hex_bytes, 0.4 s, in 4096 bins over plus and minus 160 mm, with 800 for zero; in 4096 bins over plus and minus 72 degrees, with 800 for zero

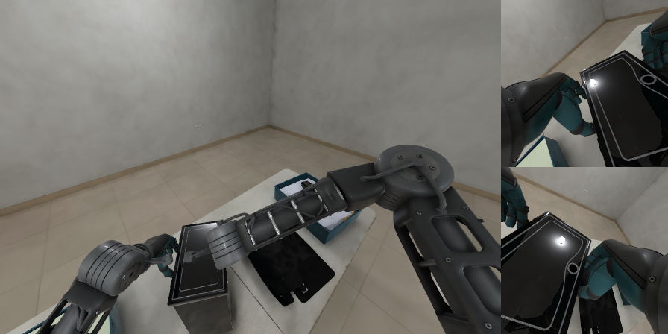R -74 506 308, 0 100 0, -12 0 99, 43, tips 12 23 124, 18 82 125, 4 79 125, -12 83 121. L -236 507 276, 14 99 4, 26 0 -96, 57, tips 17 -11 124, 24 -84 126, 4 -83 125, -12 -84 122. Base. Head -34 32. Camera 824, 0 53 85, 100 0 0

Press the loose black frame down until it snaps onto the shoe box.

7ED8007BA8008008007A67F17918047F883B80280081580F8008008007F57F97C08008008006848008008007E98047FC800800800800800800800800800800800
